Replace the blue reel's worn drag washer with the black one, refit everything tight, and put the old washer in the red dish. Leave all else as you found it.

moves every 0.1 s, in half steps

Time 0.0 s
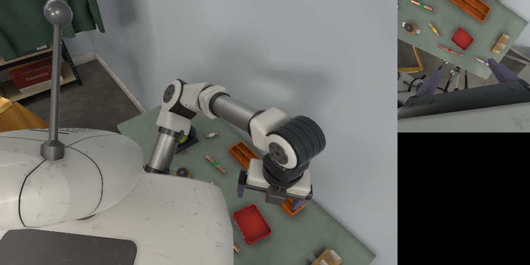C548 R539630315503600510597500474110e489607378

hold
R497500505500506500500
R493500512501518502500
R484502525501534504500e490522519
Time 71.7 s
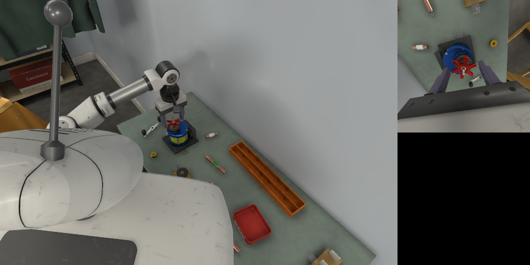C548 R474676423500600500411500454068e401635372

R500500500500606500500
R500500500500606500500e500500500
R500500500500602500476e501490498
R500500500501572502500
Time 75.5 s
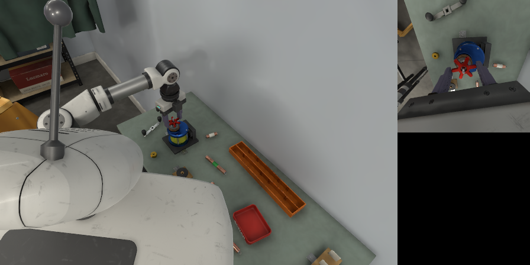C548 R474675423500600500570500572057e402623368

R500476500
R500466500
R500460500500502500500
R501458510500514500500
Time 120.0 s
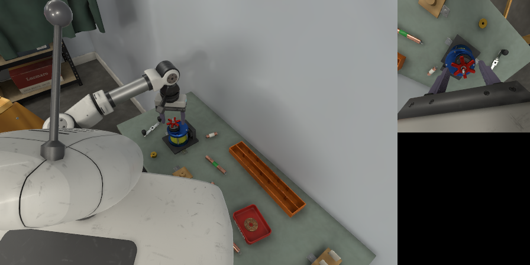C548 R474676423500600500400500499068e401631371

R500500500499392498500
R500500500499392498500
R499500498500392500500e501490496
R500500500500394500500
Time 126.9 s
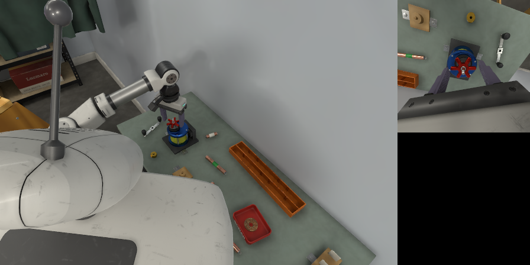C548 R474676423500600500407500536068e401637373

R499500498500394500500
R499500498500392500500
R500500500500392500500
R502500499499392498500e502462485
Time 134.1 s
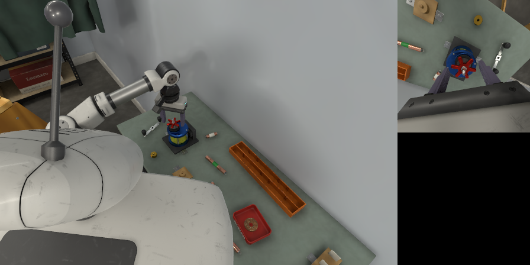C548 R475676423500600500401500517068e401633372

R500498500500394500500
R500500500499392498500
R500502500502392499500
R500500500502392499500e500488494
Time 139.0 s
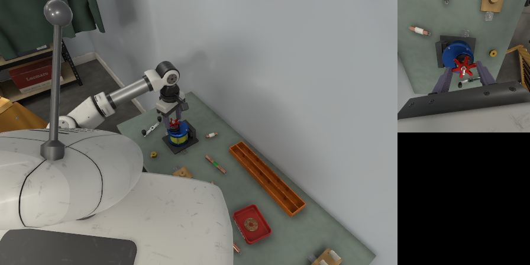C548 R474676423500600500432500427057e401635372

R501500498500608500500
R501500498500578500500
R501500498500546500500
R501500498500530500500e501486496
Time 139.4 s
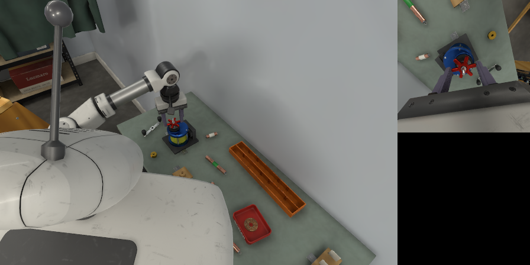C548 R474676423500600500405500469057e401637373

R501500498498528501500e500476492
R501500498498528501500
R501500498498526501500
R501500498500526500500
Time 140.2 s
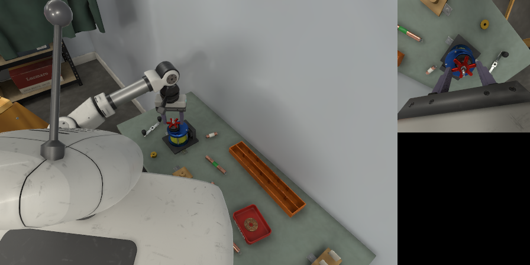C548 R475676423500600500400500506057e401636373

R501500498500516500500
R500500500500494500500
hold
hold
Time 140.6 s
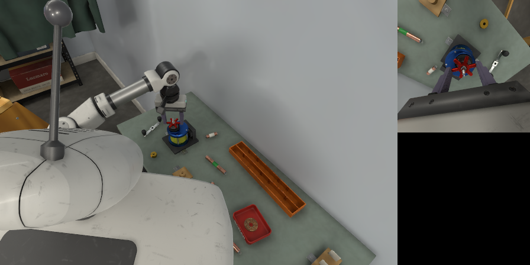C548 R475676423500600500400500507057e401636373

hold
hold
R500500500500496500511
hold
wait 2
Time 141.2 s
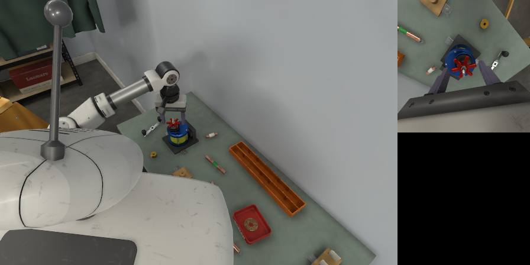C548 R475676423500600500400500505068e401636373

hold
hold
R500486500
R500472500
R500460500
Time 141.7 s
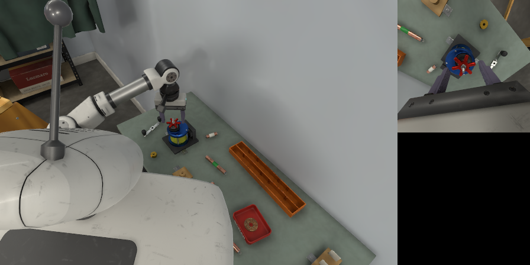C548 R474673423500600500400500505068e401635373

R500456500500496500500
R497462503503478497500
R491472506507460494500
R487482512508446490500
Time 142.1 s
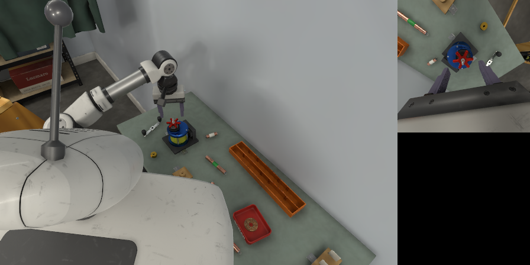C548 R474666424502600503401502490068e401630371

R483490513509440487480
R479498516509438487500
R475504517507440486500
R473510517506440484500
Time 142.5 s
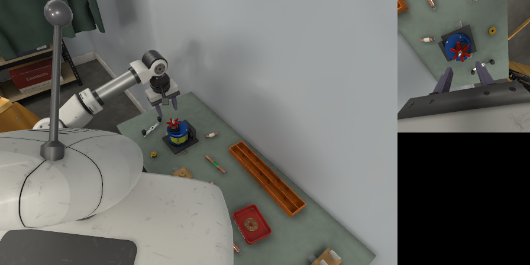C548 R469665427508599511416513448048e396629365

R473516517506440482500
R474518519504440483500
R472522520503440481500
R472524520503440479500
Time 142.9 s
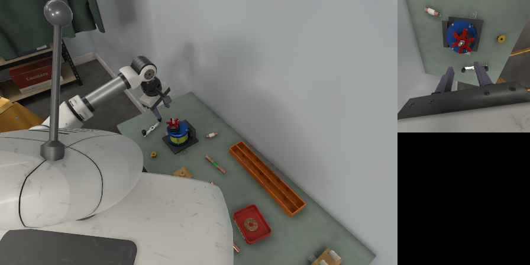C548 R464668431514597519449524417048e390632359

R470526518503442479500
R470530518501442479500
R472532520500442475500
R472532520499442473500
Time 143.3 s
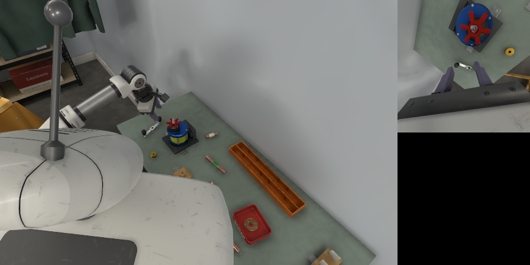C548 R457675435520594527493529405048e385636353

R472534518499442473500
R472536518497444474500e480520472
R473538517497444472500
R475538517496446470500
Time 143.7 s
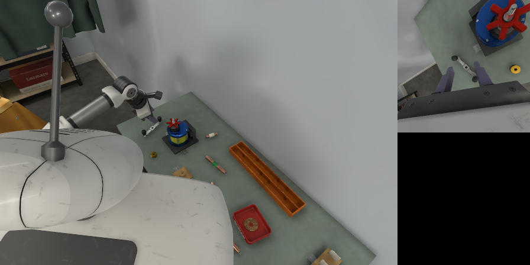C548 R451682439525590535538524411048e381641347

R477538516496446468500
R479538514494448469500
R483536513494450469500
R488530509495460474500
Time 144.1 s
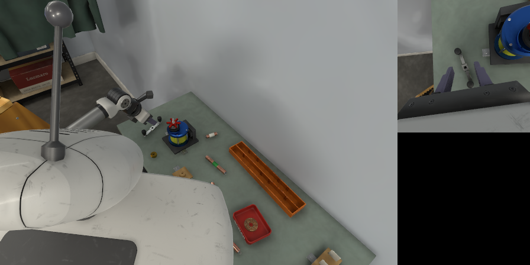C548 R447691442531585542573507432048e377649343

R493522506495470481500
R499516502497484488500
R498512501
hold
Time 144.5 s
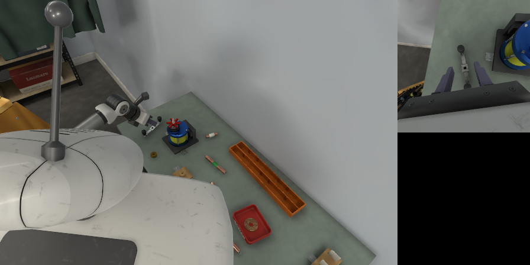C548 R446694443533583545582498443048e376652341

R500502500
hold
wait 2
R503510503500500500485
R506522507
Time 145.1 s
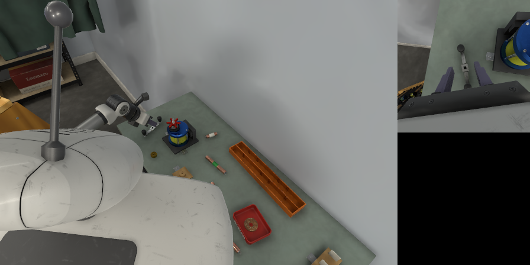C548 R446695443532583545582499443048e376652341

R506530509
R504534509
R504534507
R503532503
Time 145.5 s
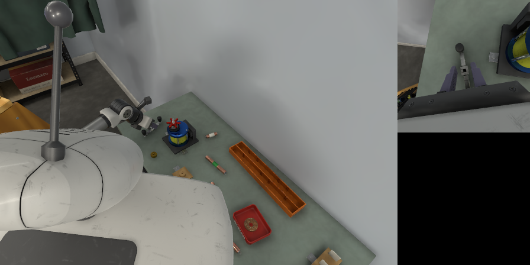C548 R447702445533583545582499443033e377656343

R500518500
hold
hold
R500500500500500500467
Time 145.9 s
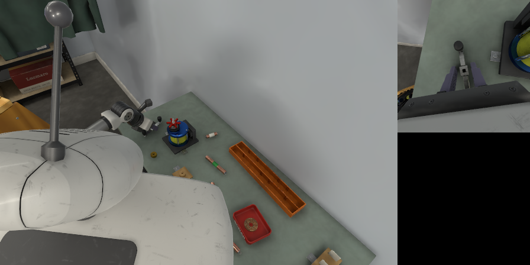C548 R448705445533583545582499443033e377657343

hold
hold
hold
hold
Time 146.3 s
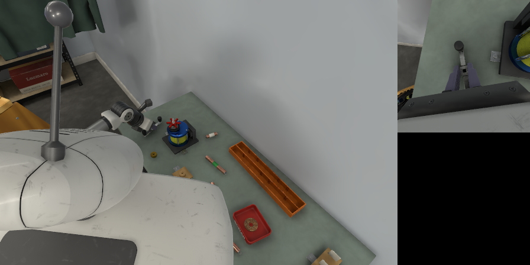C548 R448705445533583545582499443018e377657343

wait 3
R500494500
R502482499498498501500
R507460494494484502500
R517442485490468503500
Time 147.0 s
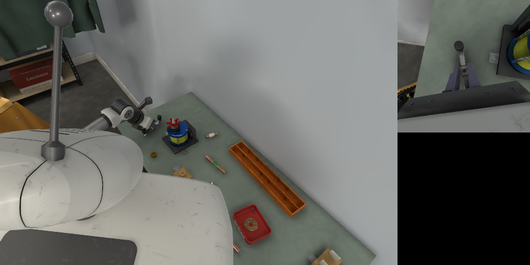C548 R448701444530584545585498447018e377653344

R527424478489456505500
R536412472491450504500
R541408469493448504500
R543410466494446502500e544410526
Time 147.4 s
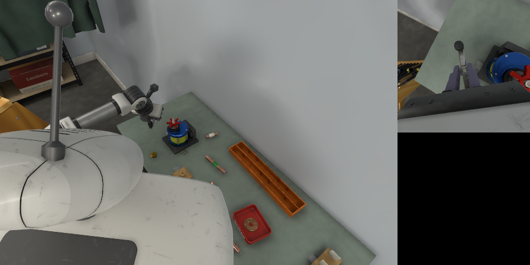C548 R455683439511588546598498479018e383633348

R547414465497444503500e544444540
R551418464499444502500e544478557
R549428465503444503500e550490566
R547442465507442502500e558470555
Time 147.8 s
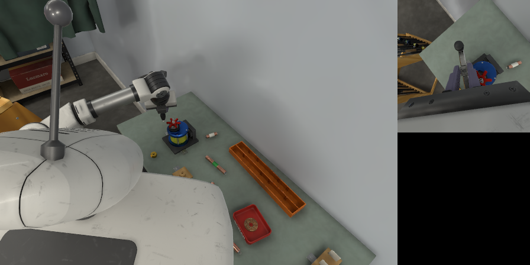C548 R465665431490588546598500520018e393625359

R543466466509444504500
R536488472511448503500
R524512479511456503500e546484535
R513526488509468502500e529518540
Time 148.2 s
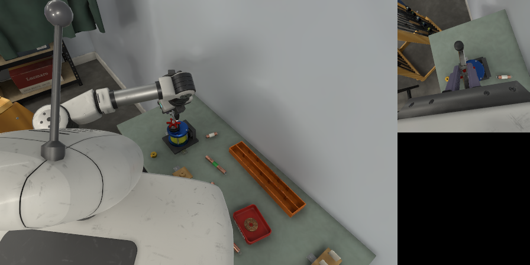C548 R473662425470584545583500555018e405617367

R507524496504484501500e513522528
R504514499
R499506498
R500504500
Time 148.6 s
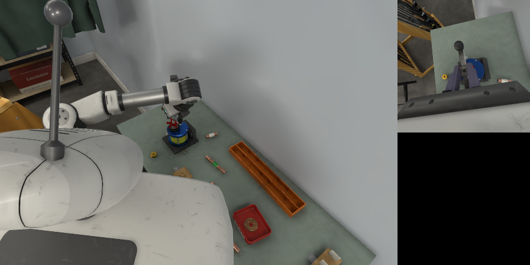C548 R474665424467583545579499561018e407620370

hold
R500500500
hold
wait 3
R498504499
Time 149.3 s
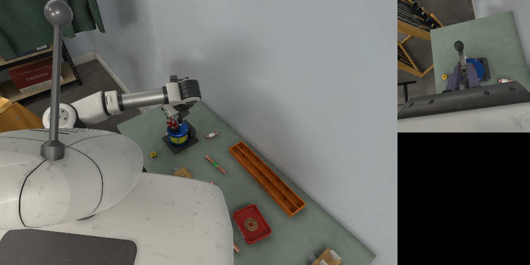C548 R474666424467583545579499561018e407620370

R498514499
R500522500
R500526500
R500526500
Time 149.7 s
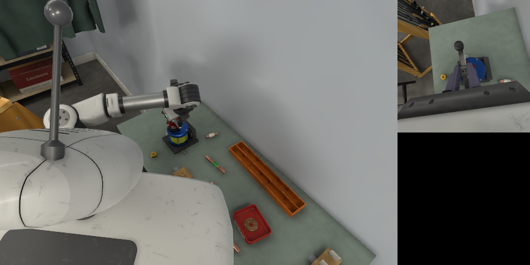C548 R473671424467583544579499561018e406622371

R500516500
R500506500
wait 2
R500500500500500500515
hold
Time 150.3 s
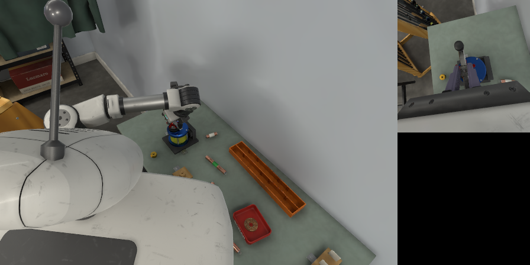C548 R473672424467583545579499561018e406623371

hold
hold
hold
hold
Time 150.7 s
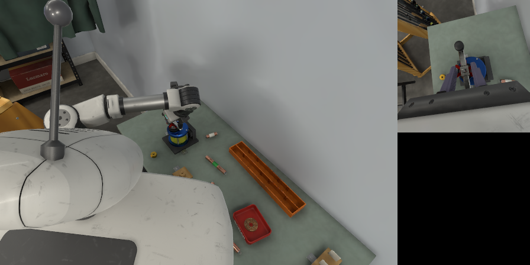C548 R473672424467583545579499561033e406623371

hold
hold
hold
R500476500
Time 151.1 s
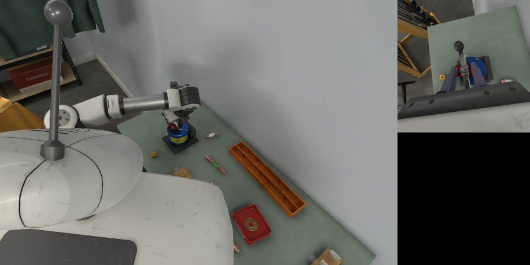C548 R473672424467583545579499561033e406623371

R499452498498502501500
R497444495489518505500
R494452493478536512500
R489464490473548515500
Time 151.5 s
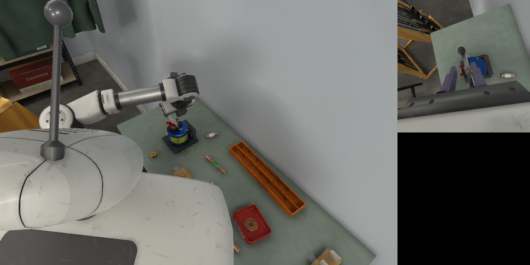C548 R473662423469585542587507549033e405619369

R484476488471552516517
R481490484469556516500e479518491
R481502482471556514500
R479514483472556513500
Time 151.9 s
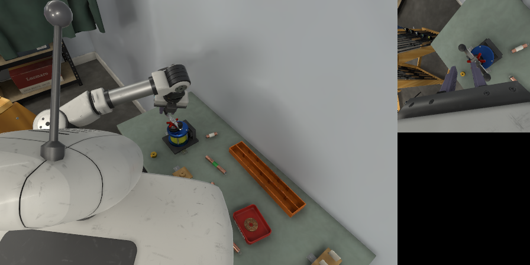C548 R469659420475591534597523508034e401622366

R477522481472558511500
R476530479474560511500e470520479
R476536479475560508500e470510471
R476540479475560508500
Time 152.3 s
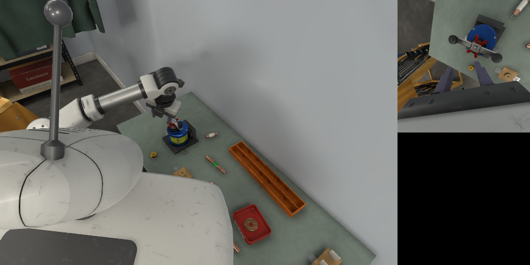C548 R464665416481595526588528462050e395626362

R476544479477560506500
R477548481478560504500e470522473
R477550481478562504500e472518470
R476552479480562501500e474536478
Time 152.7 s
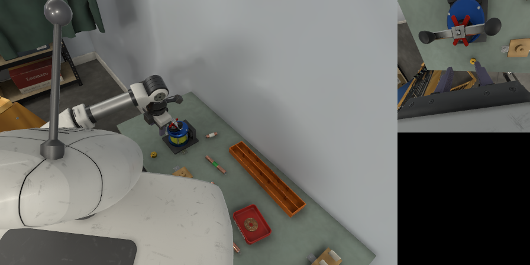C548 R459675412488598517561521424050e389632357

R478554481479562499500e473534476
R479556483481562499500e479520474
R481556482483562498500e480530480
R483554484484562496500
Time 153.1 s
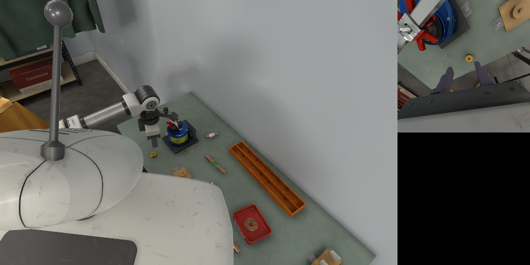C548 R455687408495600508520508402050e384639352

R486552487486560495500
R489542490490550494500
R494528493493536496500
R497518497496520499500
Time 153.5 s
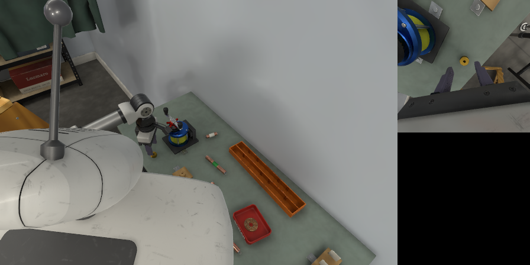C548 R452696405500600501484501401050e381648350

R500514500
R500508500500500500500
R500502500
hold
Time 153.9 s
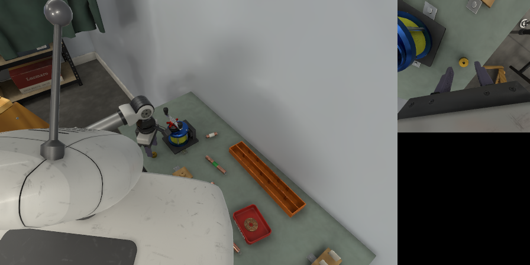C548 R452698405500600500481500402050e381649350

hold
hold
R502516499500500500485
R502532499
R500534500
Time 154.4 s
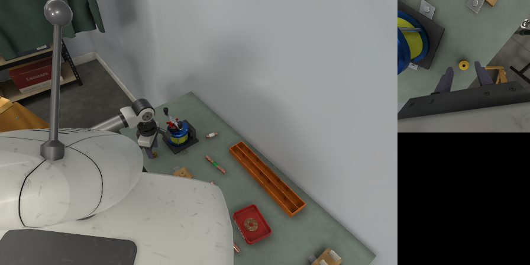C548 R453702405500600500481500402047e381651350

R500526500
R500522500
R501518502
R500510500
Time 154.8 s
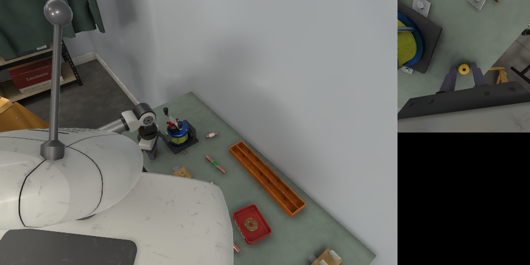C548 R453706405500600500481500402035e380653350

hold
hold
R500500500500500500465
hold
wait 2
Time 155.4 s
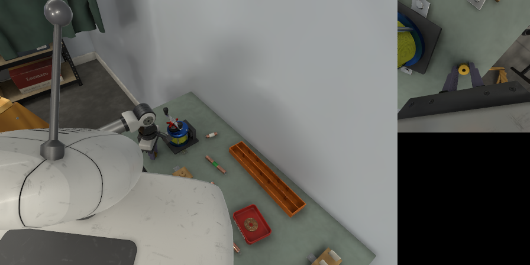C548 R453706405500600500481500402025e380653350

hold
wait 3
R500492500
R500480500500496500500
R503456503500482500500
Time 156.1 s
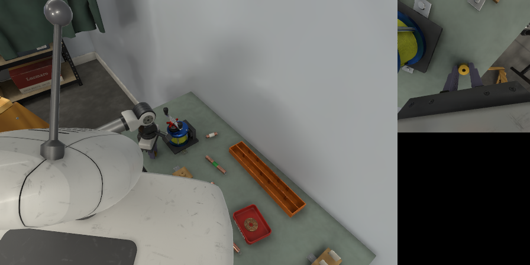C548 R452704405500600500482500402025e380652350

R508434508500464500500
R516422512500450500500
R522418515500442500500
R526420520500438500500
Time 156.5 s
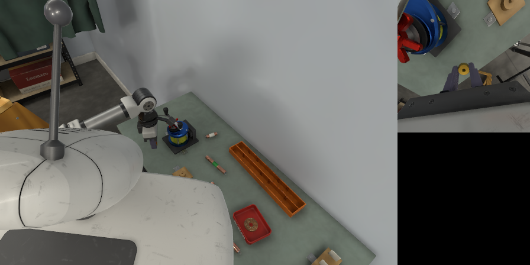C548 R455689408500600500516500401025e384642353

R528426522502438499500
R529434524502438499500
R531440525500438500500
R531446525499440498500
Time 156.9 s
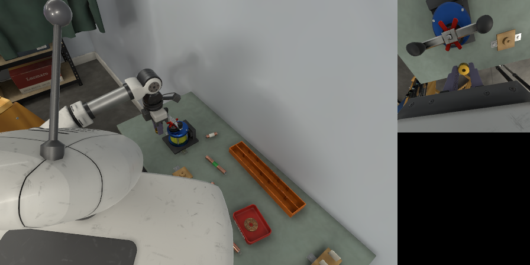C548 R462674413500600500558500419025e391629358

R531452525502440499500
R531460525502438499500
R531466525500438500500e534480526
R529476524500438500500e528498530
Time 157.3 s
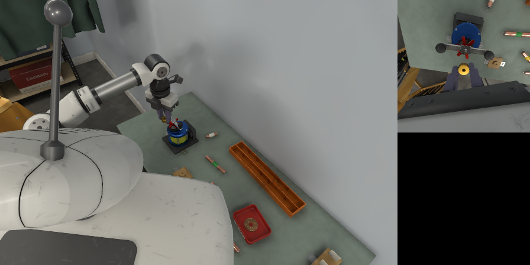C548 R468665418500600500588500453025e398621362

R526484522500438500500e526492522
R523494519502440499500e522486515
R521506515502444499500e514508521
R514514513502454499500e507516519
